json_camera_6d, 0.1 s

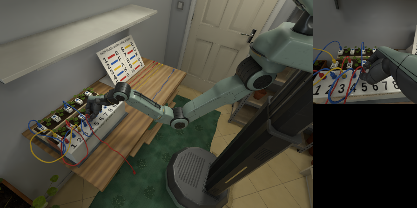R -350 68 799, -45 83 33, -67 -55 50, 0, tips 21 43 148, 23 70 150, 8 54 76, -13 51 68. Base. Camera 1613, 9 -69 -72
{"arm": {"position": [-0.350, 0.068, 0.799], "rotation": [-0.595, -0.001, -0.804, -0.669, -0.554, 0.496], "gripper": 0.000, "thumb": [0.021, 0.043, 0.148], "index": [0.023, 0.070, 0.150], "middle": [0.008, 0.054, 0.076], "ring": [-0.013, 0.051, 0.068]}, "base": [0.000, 0.000, 0.000]}

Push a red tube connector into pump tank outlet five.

{"arm": {"position": [-0.350, 0.066, 0.796], "rotation": [-0.597, 0.000, -0.802, -0.669, -0.552, 0.498], "gripper": 0.000, "thumb": [0.022, 0.060, 0.143], "index": [0.024, 0.053, 0.144], "middle": [0.008, 0.054, 0.076], "ring": [-0.013, 0.052, 0.068]}, "base": [0.000, 0.000, 0.000]}
